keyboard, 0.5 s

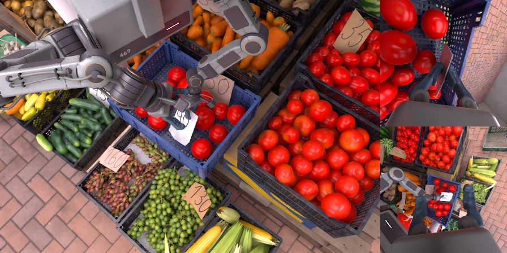R -66 737 385, 55 83 12, -14 24 -96, 72. L -76 1240 615, -16 88 -44, -67 -42 -61, 2. Base. Camera 1671, -6 91 41, 100 6 0

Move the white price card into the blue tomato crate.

L> d8 r20 w16 i1 q1 l1 z36
